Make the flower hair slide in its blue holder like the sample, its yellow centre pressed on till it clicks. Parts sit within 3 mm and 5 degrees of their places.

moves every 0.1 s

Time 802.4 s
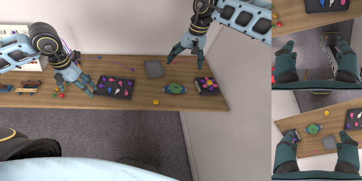C555 R549586349500600500403500523112t519434631i519566631m481566631r481434631e585532281 L436599321500600500597500477112t519566631i519434631m481434631r481566631e377551273

R501499498 L501499498
B503503502
B509510506
L499500500 B518520511
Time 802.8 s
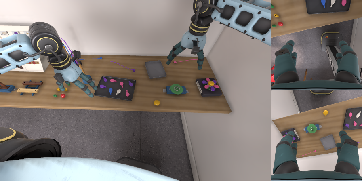C555 R548586350500600500403500523112t519434631i519566631m481566631r481434631e584532281 L436598321500600500597500477112t519566631i519434631m481434631r481566631e377551274

R497501503 B526530517
B533538522
B537543525
B540546526
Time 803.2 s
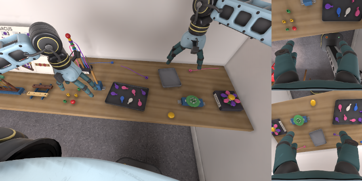C555 R549587349500600499403500523112t519434631i519566631m481566631r481434631e587532277 L436599321500600500597500477112t519566631i519434631m481434631r481566631e379551271

B540547526
B538544525
B534539523
B529533519
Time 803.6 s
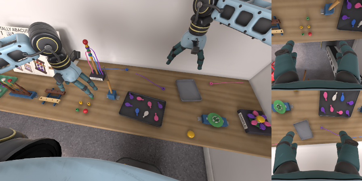C555 R549586349500600499403501523112t519434631i519566631m481566631r481434631e587532277 L436599320500600500597500477112t519566631i519434631m481434631r481566631e379550270

R503499496 B522525514
B513515508
hold
hold
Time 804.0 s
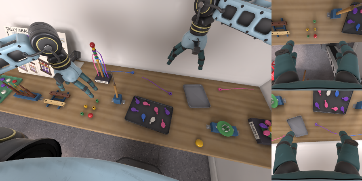C555 R549586348500600500403500523112t519434631i519566631m481566631r481434631e586532279 L437599320500600500597500477112t519566631i519434631m481434631r481566631e378550271

hold
hold
hold
hold
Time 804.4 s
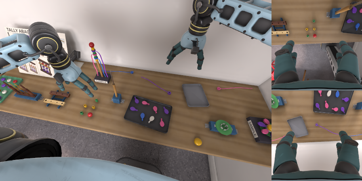C555 R548586349500600500403500523112t519434631i519566631m481566631r481434631e584532281 L436599321500600500597500477112t519566631i519434631m481434631r481566631e377551273

hold
hold
hold
hold
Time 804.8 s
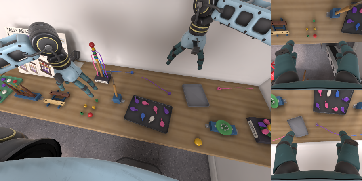C555 R549586349500600500403500523112t519434631i519566631m481566631r481434631e585532281 L436599321500600500597500477112t519566631i519434631m481434631r481566631e377551273

hold
hold
hold
hold
hold
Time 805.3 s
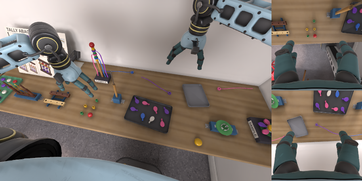C555 R549586349500600500403500523112t519434631i519566631m481566631r481434631e585532281 L436599321500600500597500477112t519566631i519434631m481434631r481566631e377551272

hold
hold
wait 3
R492496496501497500500t500502500i500498500m500498500r500502500
R480494494502494500500t500512500i500488500m500488500r500512500
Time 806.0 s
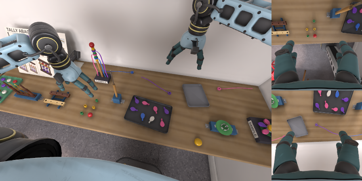C555 R547586349500600500402500522112t519435631i519565631m481565631r481435631e584532281 L436599321500600500597500477112t519566631i519434631m481434631r481566631e377551273

R461493491504488499500
R445496488506484499500t500511500i500489500m500489500r500511500
R436506486507480499500t500511499i500490499m500490499r500510499
R436520485508479500500t500511497i500489499m500489499r500511499
